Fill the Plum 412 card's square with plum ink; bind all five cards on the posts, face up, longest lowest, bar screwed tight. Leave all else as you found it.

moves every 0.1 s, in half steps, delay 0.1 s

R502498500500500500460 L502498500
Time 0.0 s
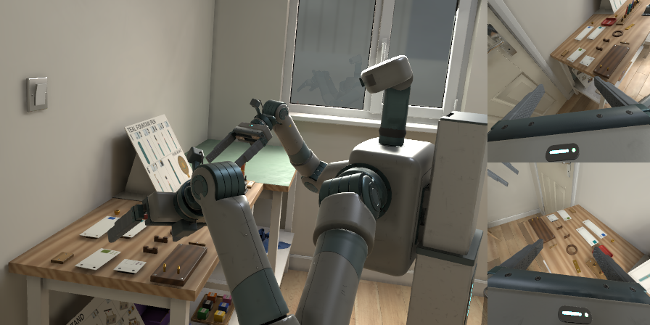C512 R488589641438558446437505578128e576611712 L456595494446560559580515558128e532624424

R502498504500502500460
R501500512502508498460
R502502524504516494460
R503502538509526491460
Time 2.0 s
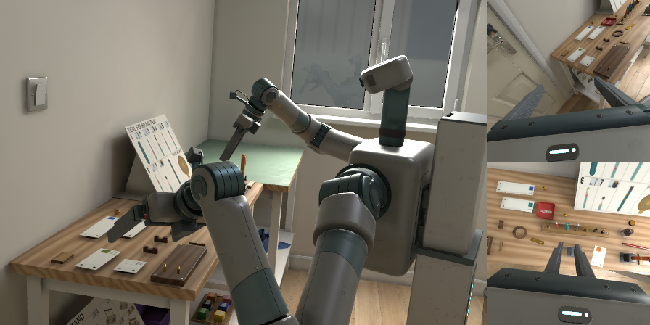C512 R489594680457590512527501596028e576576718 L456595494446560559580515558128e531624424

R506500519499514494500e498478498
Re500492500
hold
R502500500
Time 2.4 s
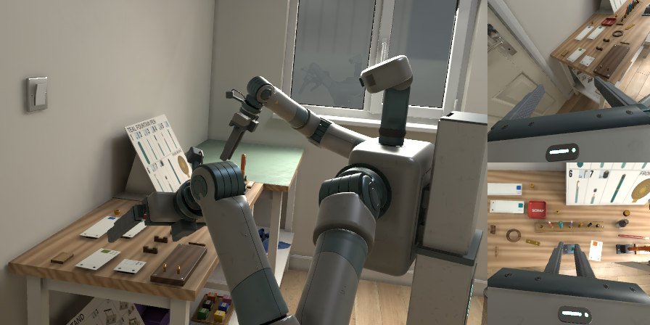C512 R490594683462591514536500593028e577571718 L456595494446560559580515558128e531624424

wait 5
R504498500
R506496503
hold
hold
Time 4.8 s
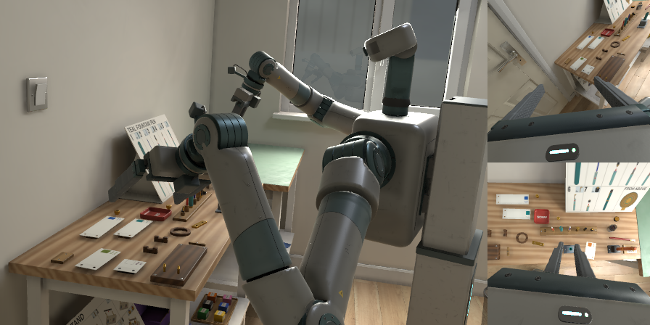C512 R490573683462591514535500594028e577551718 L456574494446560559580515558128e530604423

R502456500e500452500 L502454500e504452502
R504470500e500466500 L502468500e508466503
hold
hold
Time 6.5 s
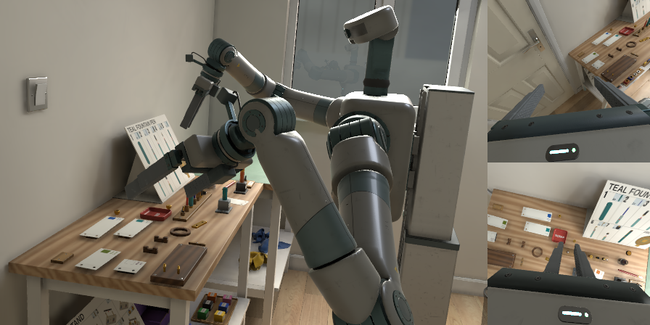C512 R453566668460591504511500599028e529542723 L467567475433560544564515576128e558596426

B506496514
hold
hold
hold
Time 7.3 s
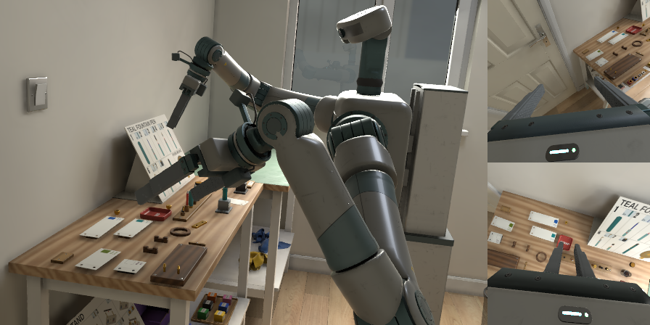C512 R445566662459591502506500600028e518542722 L470567471431560540559515579128e563596427

hold
R502494502500500500512
R502492502e504484502
R504486504e508476505
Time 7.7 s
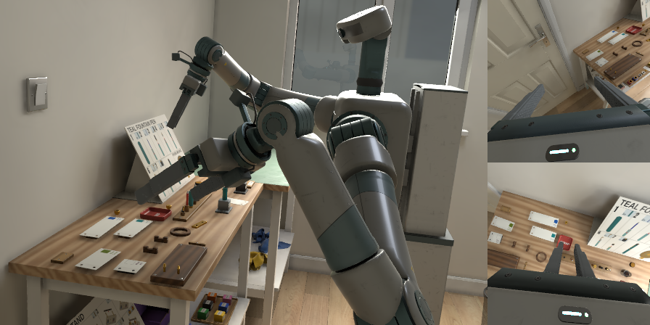C512 R445566662459591502506500600028e518542722 L470567471431560540559515579128e563596427

R507482511500502500500e515466509
R514494529500510500500e530464521
R524508552500520500500e542476530
R533530579500534500500e555496541
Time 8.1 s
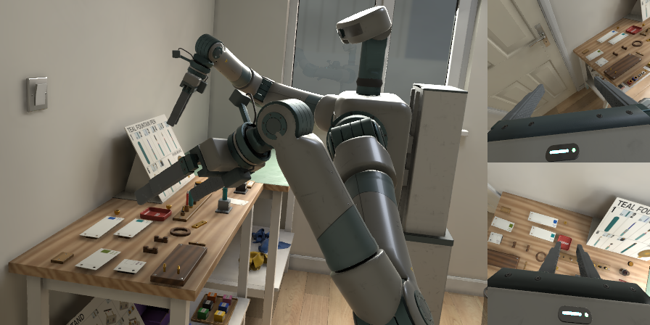C512 R446564664460591503507500600040e520537723 L470567471431560540559515579128e563596427

R542548598502544500500
R545556608502550500500
R547560610502552500500
R549560613502552500500
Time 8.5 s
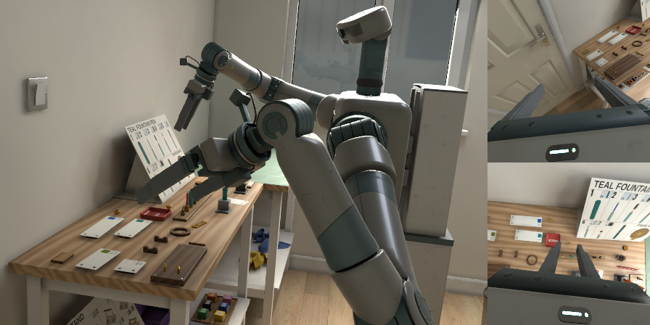C512 R452571679461591513530499595040e530538731 L470567471431560540559515579128e563596427

R549560613502554500500
R551562613502554498500
R551560613502554498500
R551560613502554498500
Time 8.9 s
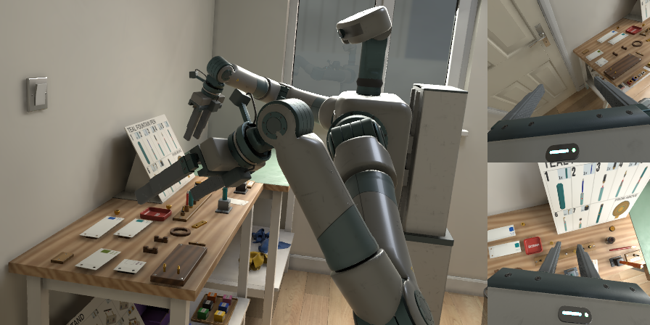C512 R460582698468591525559499581040e541544737 L470567471431560540559515579128e563596427

R551560613504554498500e554520523
R551560611502554498500
R551560611502554498500
R551558611502554498500
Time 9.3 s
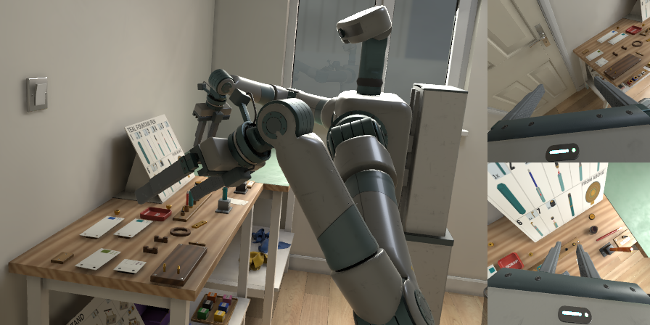C512 R468593718479591535582497557040e551548742 L470567471431560540559515579128e563596427

R553560611502554498500
R551558609502554498500
R551558609502554498500
R551558609502554498500
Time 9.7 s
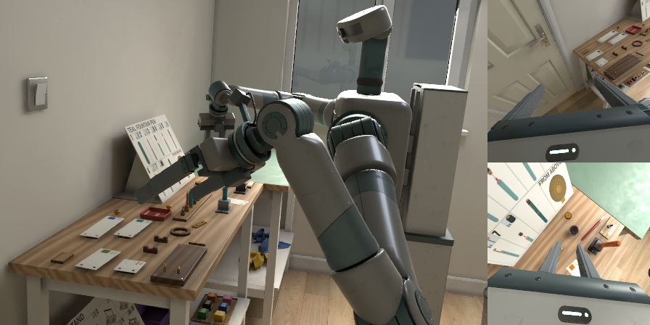C512 R477603738493591541596496527040e559552744 L470567471431560540559515579128e563596427

R551558607502554498500
R551560607502554498500e518510504
R549558605502552498500
R547558604502552500500
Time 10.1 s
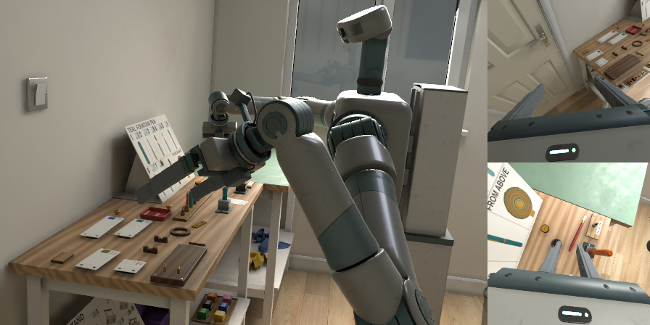C512 R485614756508591541600494495040e564555745 L470567471431560540559515579128e563596427

R546558598502550500500
R539558584502544500500
R531552565502536498500
R519540538500522500500
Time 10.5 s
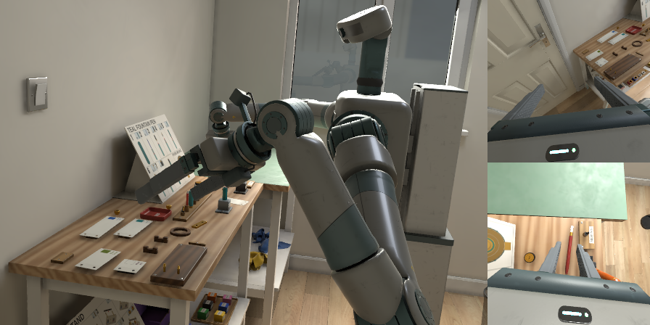C512 R492624772519591538594493468040e564557745 L470567471431560540559515579128e563596427

R508526519500512500500
hold
hold
hold
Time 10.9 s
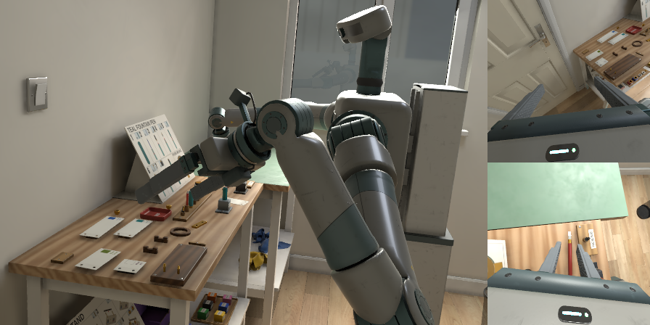C512 R495631779525591534589493455040e562559744 L470567471431560540559515579128e563596427

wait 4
R502498498
hold
hold
R506504497502500500488
R511512493
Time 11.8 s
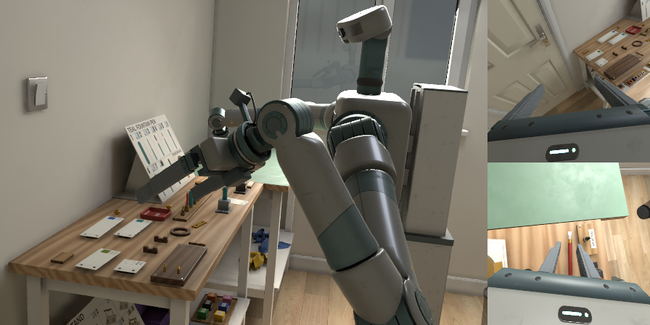C512 R495631779525591535589493455040e562559744 L470567471431560540559515579128e563596427

R513524493
R513532493500502500500
R510536495
R506534497
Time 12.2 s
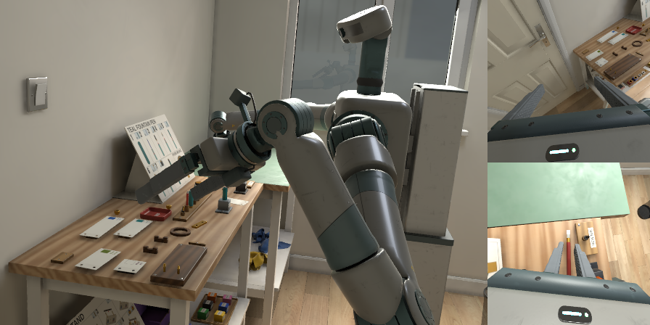C512 R497634778525590535589493455028e563560745 L470567471431560540559515579128e563596427

R502522498
R502512500
R502504500
hold
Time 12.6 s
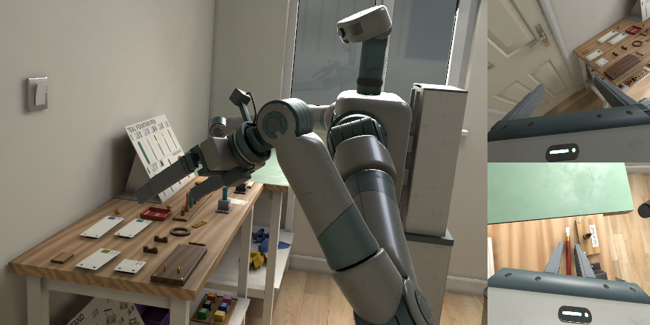C512 R497639778525590535589493454028e563562744 L470567471431560540559515579128e563596427

hold
hold
R502498500500500500472
hold
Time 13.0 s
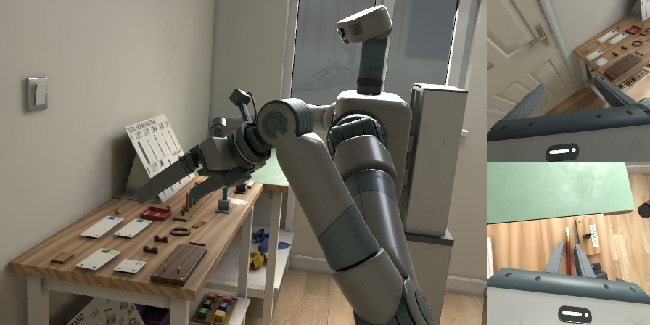C512 R497640778525590535589493454028e563562744 L470567471431560540559515579128e563596427

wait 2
R500496498
R500492498
R500482498498500502500
R502468498
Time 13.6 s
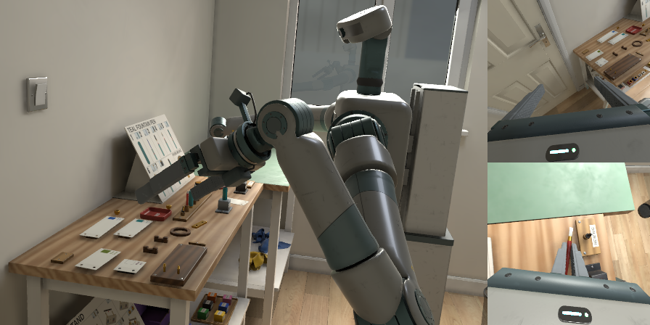C512 R497639778525590535589493454011e563562744 L470567471431560540559515579128e563596427

R500452496489502507500
R499436492477504514500
R495424488460506521500
R491416483449508528500
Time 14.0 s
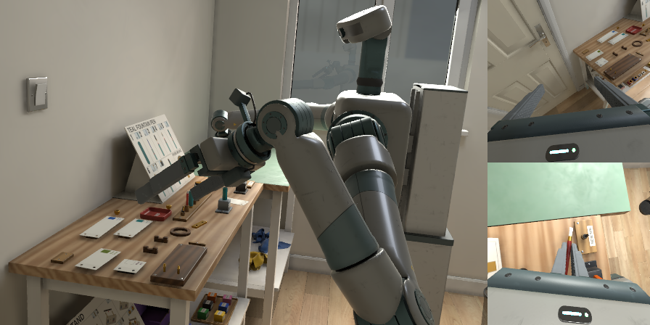C512 R497634777523592532589493454011e566559745 L470567471431560540559515579128e563596427

R486414479443510533500
R478412472441510537500
R469416465439510537500
R459424458441510537500
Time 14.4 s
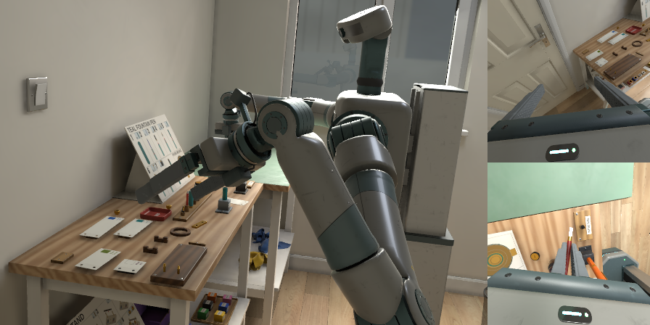C512 R495618774505600497587494451011e571555747 L470567471431560540559515579128e563596427

R448442449443508537500
R439462441444508539500
R435482434444510539500
R435500434444510541500e500528498
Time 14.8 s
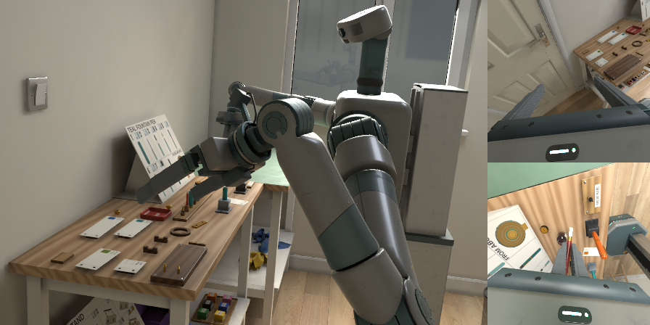C512 R486607765482591463586495449011e570555746 L470567471431560540559515579128e563596427

R441514443449510538500e496538496
R454526456457508532500e497540494
R470528471468506525500
R485524485481504516500
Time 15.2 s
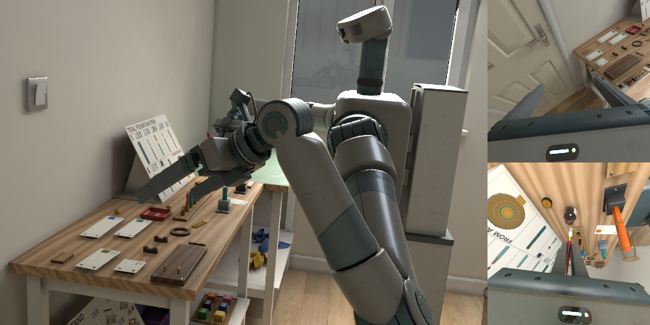C512 R475609755462569439583498445011e570560746 L470567471431560540559515579128e563596427

R497516494
R500506496
hold
hold
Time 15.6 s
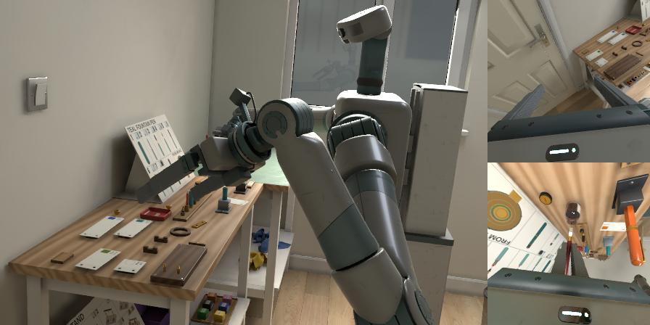C512 R473613753456561434583499444011e570564745 L470567471431560540559515579128e563596427

hold
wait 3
R502502502
R504508504
R505522506
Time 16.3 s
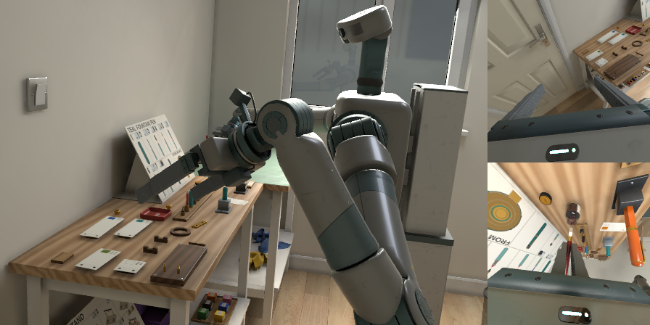C512 R473613754456561434583499444011e570564745 L470567471431560540559515579128e563596427

R507536509
R507546509
R507548509
R507538507500500500500
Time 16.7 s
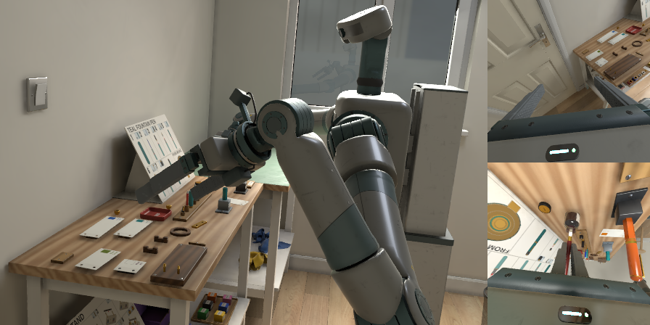C512 R474620755456561434583499444011e568566745 L470567471431560540559515579128e563596427

R506524504
R504510500
R502502498
R500492496
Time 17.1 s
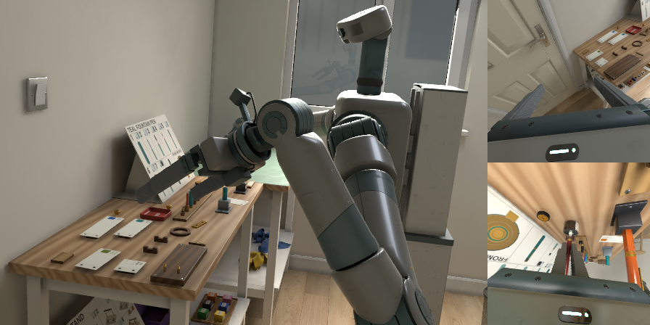C512 R475624756456561434583499444011e566569744 L470567471431560540559515579128e563596427

R500480496
R497462494
R495446492
R495440490
